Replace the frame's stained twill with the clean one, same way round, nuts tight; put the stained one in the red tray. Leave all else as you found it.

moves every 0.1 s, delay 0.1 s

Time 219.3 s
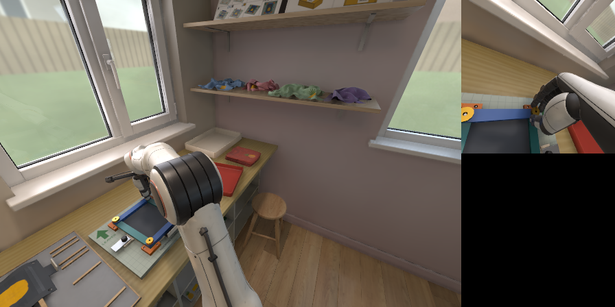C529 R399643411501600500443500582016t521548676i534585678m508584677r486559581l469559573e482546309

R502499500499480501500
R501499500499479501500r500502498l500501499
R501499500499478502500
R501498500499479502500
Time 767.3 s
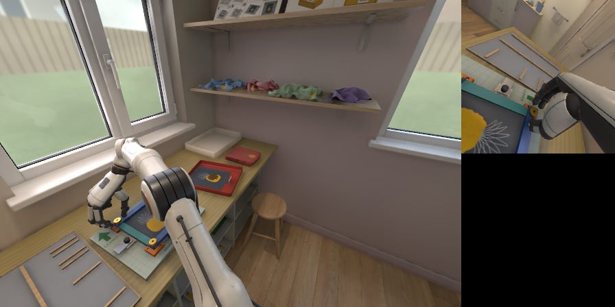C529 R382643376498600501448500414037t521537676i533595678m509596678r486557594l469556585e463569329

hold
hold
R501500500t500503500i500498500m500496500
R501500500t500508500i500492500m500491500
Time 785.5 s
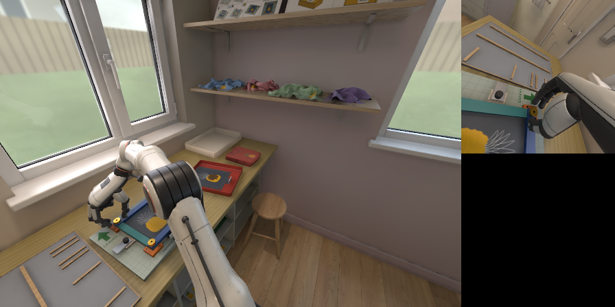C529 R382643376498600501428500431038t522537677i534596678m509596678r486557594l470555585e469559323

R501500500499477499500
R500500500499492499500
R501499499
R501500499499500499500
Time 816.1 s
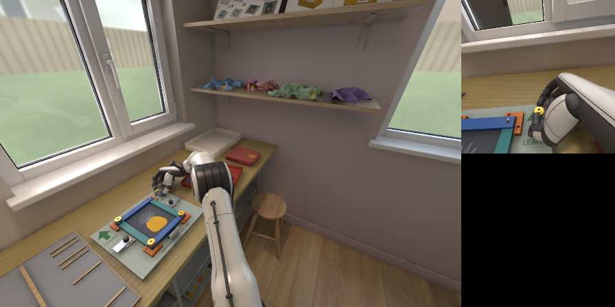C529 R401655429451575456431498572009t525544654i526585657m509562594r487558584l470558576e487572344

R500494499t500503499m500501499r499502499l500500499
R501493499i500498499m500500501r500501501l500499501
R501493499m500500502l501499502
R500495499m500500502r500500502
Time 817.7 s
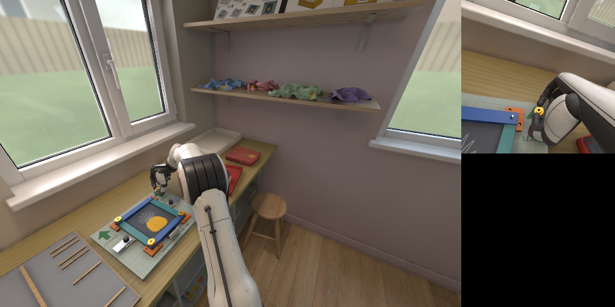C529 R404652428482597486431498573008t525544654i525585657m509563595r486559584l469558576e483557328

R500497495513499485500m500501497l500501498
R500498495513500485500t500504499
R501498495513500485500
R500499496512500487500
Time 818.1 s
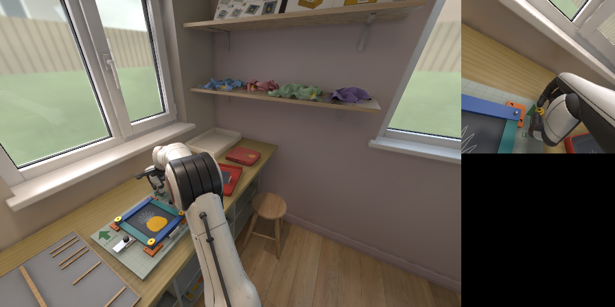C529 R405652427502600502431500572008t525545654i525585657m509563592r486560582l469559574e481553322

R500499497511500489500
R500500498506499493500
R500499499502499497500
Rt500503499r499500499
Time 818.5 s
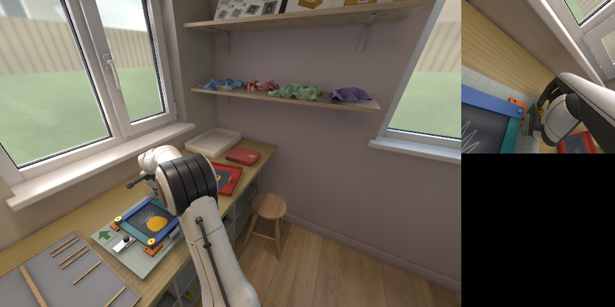C529 R406651427515598515431500572008t525545655i525585657m509564592r486560582l469559574e478552318

Rt500502499i500497499m500499502r499500501l501499501
R501500499501500499500m500499503r500499502l501499502
R501501499505500495500m500499503r500499503
R501501498509500490500m500500502l501500502
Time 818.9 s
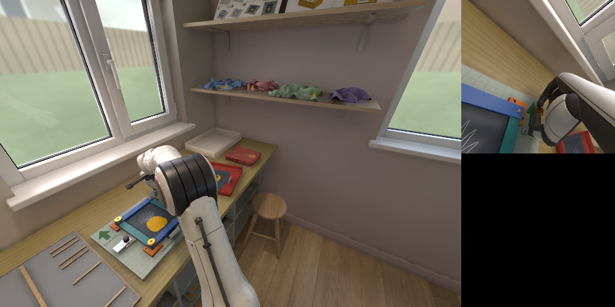C529 R406651427516597516431500572007t525545654i525585657m509562594r486559584l469558576e478552318

R500501497512500487500
R501502498513500487500
R501502499513500487500t500503499
R501502499513500486500t500504499i501495498r500500499l500500499
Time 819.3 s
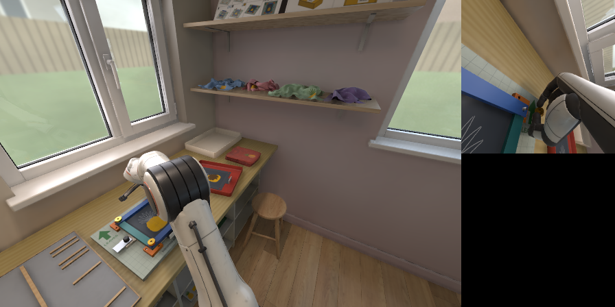C529 R407652428535587534431500572007t525545654i525585657m509562595r486559585l470558577e473552315

R501503498513500486500m500500499r500501498
R501504498514500486500m500500498r500501497l500501498
R501502499511500489500m500501497
Rl501501498
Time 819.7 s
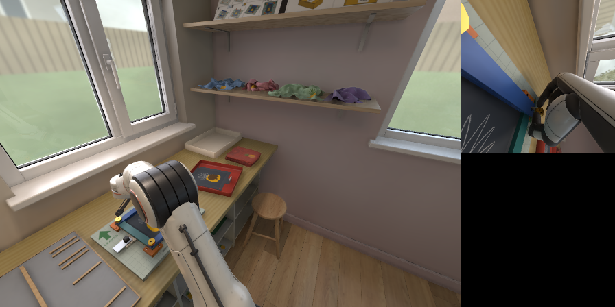C529 R408653428550572549431500572007t525545655i525584657m509563593r486560583l469558575e468554313

R501499500r500500499
Rt500503499i500496498l501500500
Ri500497498m500499502r500500502l501499502
Rm500499503r500499503
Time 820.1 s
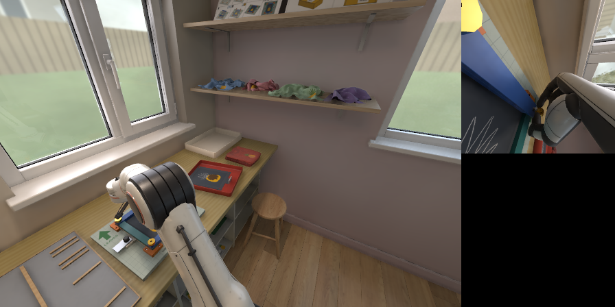C529 R408653428551571549431500572008t525545655i525584657m509563592r486560582l470559574e467554314

Rm500499503l500499502
R502499500m500500502l500499502
hold
hold
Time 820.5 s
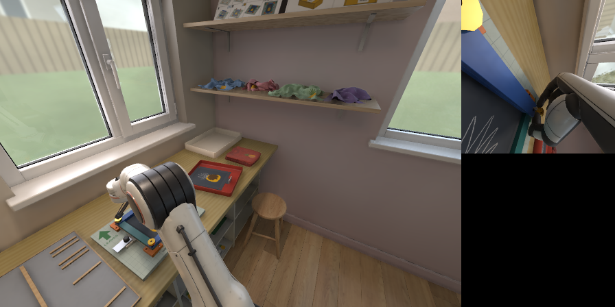C529 R408653428551571549431500572007t525545655i525585657m509562596r486559585l469557578e468554314

hold
R501500500
R501501500
R501502499
R501502499
R500502499
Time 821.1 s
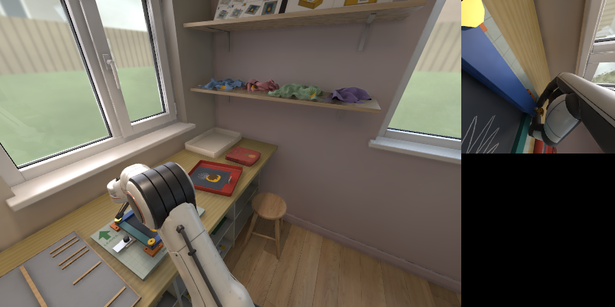C529 R408653428551571549431500572007t525545655i525585657m509562596r486559585l469557578e467555314

R501499500
hold
hold
hold
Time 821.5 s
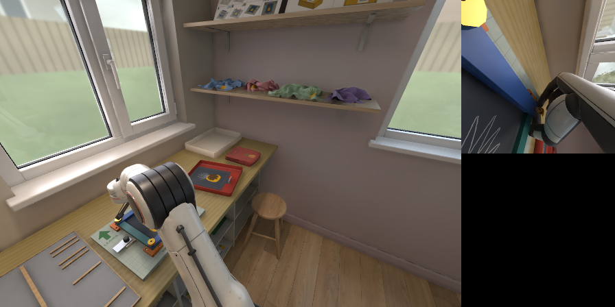C529 R408654428551571549431500572007t525545655i525585657m509562596r486559585l469557578e467555314

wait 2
R500499499
hold
R499500499
R499500498
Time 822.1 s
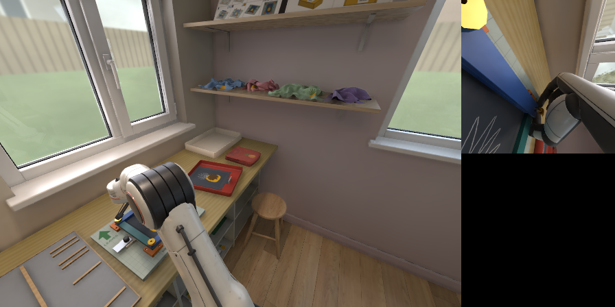C529 R408654428551571549431500572007t525545655i525585657m509562596r486559585l469557578e467555314

R499500497
R499500497
hold
Rt501503499i501496498
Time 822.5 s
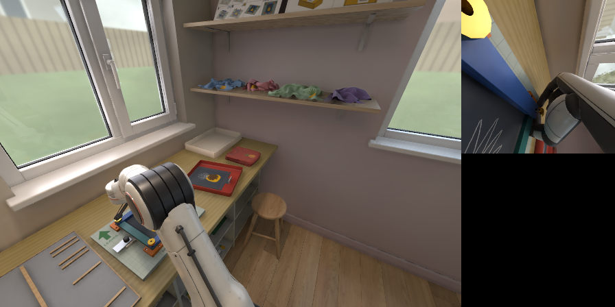C529 R407654427551571549431500572007t525545655i525585657m509562596r486559585l469557578e467555314

Rt501504499i501495498m500500499l501501499
Rm500500498r500501498l501501498
Rt501503499i501496498
Rt500501500i500499500m500500501r499500500l500499500
Rt500499500i500501500r500499501l500499502
R501499499t500498500i500502500
Rt500497500i500503500l500500501
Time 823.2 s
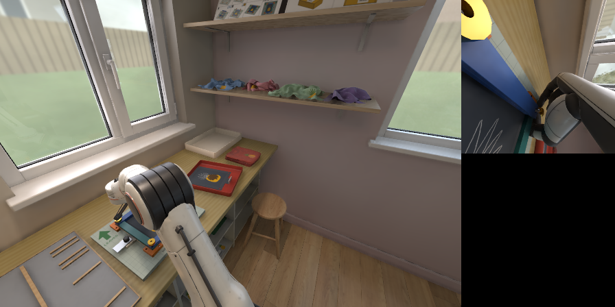C529 R407654427551571549431500572009t525544655i525585657m509562596r486559585l469557577e467555313

Rt500497500i499503500
R501499500499500501500t500495500i499508500m500500502r500500502l500500501
R502498501495500506500t500495500i499508500m500499505r500500503l501500502
R503497502490500511500m500499507l500500504
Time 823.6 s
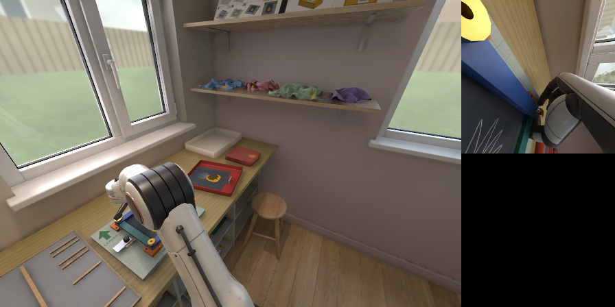C529 R407654427548574547431500572017t524539655i524593657m509562598r486558587l469557579e468554314

R503497502487500513500t500498500m500500506r500500503l501500502
R503497502487500514500t500501500i500499499m499500504r500500503l500500502
R503496502487500514500m499500503l501500502
R503496502488500513500r499500503l500500502
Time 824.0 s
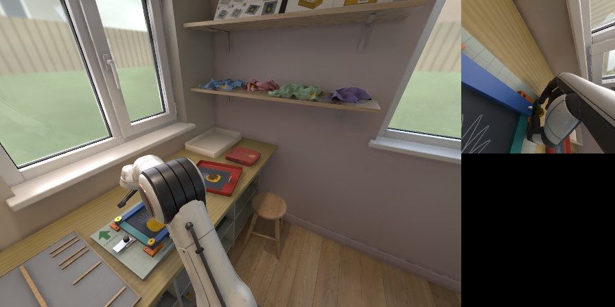C529 R407654427533589531431500572018t524538655i524594656m509561604r486558590l469557582e474552315

R503497502488500513500l501500502
R503498502488500513500r500499502l501499502
R503498503489500513500r500499502
R503499502488500513500
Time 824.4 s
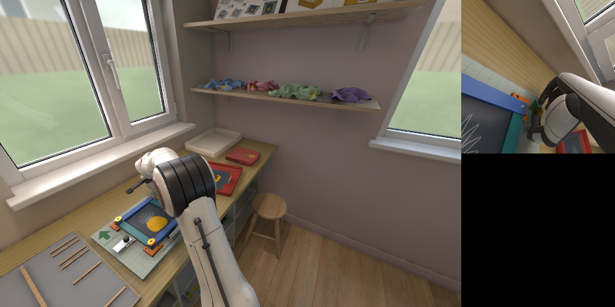C529 R407654427515598515430500572017t525539655i524594656m508561605r486558593l470556584e478552318

R504500502487501513500
R504500502487501514500
R503501501487500514500
R503500501486500514500
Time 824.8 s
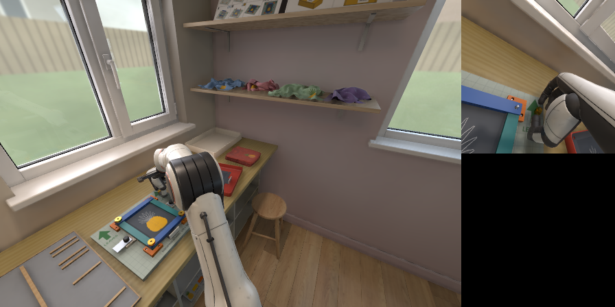C529 R407654427496600496431500572017t524539655i524594656m508561605r486557594l470556585e482554324

R503501501486500514500
R503501502487500515500
R502501501489500512500
R502500500494501507500
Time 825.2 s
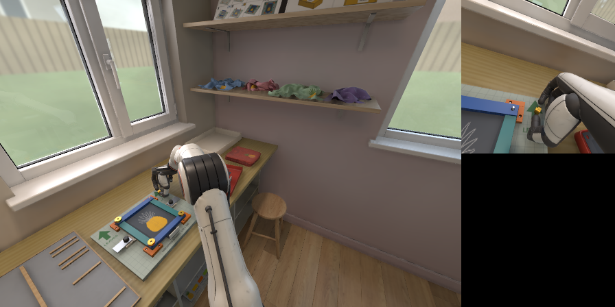C529 R407654427477595478430500572017t524539655i524594656m508561605r486557594l470556585e485559331

hold
hold
hold
R500500499t500505500i501495500
R500501498
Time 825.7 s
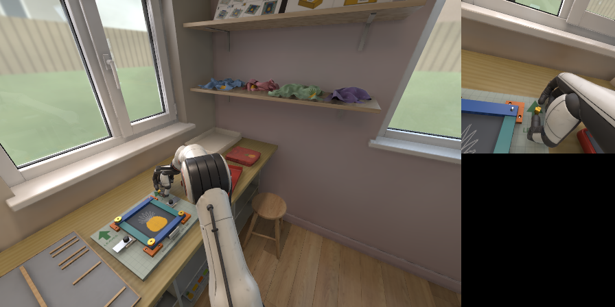C529 R407654427475594477431499572017t524539655i524594656m508561605r486557594l470556585e485559332

hold
Rt500502500i500495500
hold
Rt500502500i500495500
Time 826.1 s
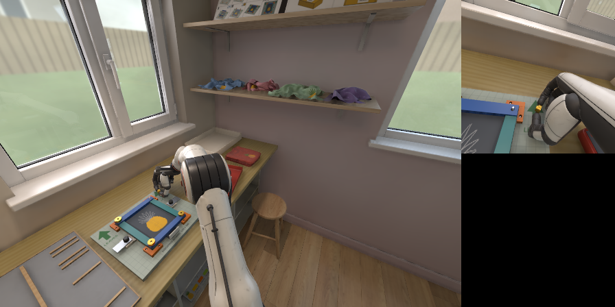C529 R407655426475594477431499572010t525544655i525588657m508561605r486557594l470556585e485559332

Rt500499499i500499499m500501499
Rt500501498i500498498m500500496r500500496l500500496
Rm501500495l501500496
Rt500504499i500496499m500500495r500500496
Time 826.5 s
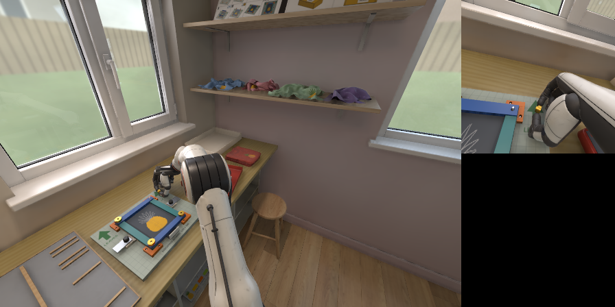C529 R407655426475594477431499572010t524544654i525587656m509562602r486557590l470556582e485559332

Rm500500495r500500496l501501496
Rm500500496r500501496
Rt501504499m500500496r500501496l501501497
Ri501496499m500500496r500501496l500501497
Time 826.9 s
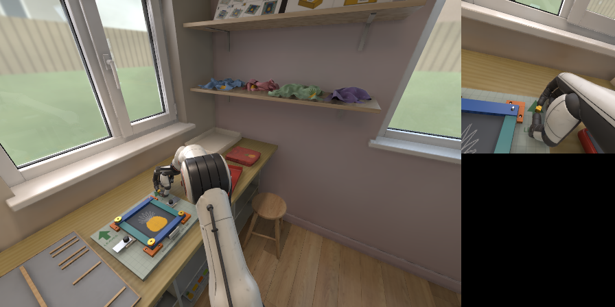C529 R407655426475594477431499572009t524544654i525587656m509562596r486558586l470557578e485559332

Rm500501496l500501497
R501497499500500499500
R501496499502500498500m500501498r499502498l500501498
R500496499507499493500
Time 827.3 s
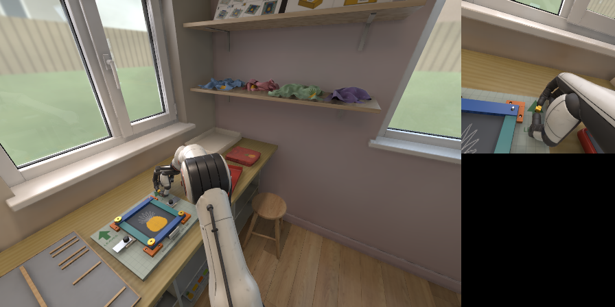C529 R407655426476594477431500572009t525544654i525586657m509563592r486558583l470558575e485559331

R499497499511499488500
R498497498513500487500
R499497498513500487500
R499497498513500486500
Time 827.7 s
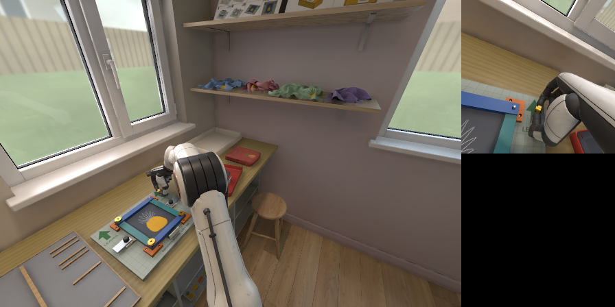C529 R408654427494600494431500572009t525544654i525586657m509563591r485560582l469559574e483554325

R499497498514500485500
R499498497514499486500
R498498498513499487500
R498499498512500487500
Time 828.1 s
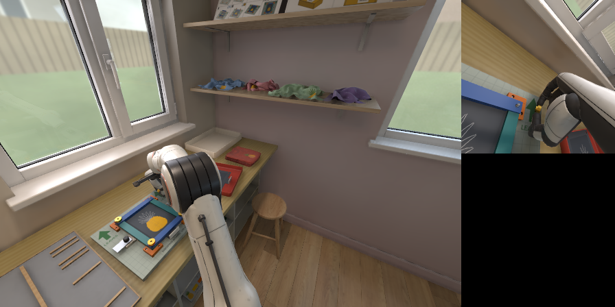C529 R408654428512599512431500572009t525544654i525586657m509563591r485560582l469559574e480552320

R499499498512500487500
R499498498512499487500
R499498498512499488500
R499499498513500487500
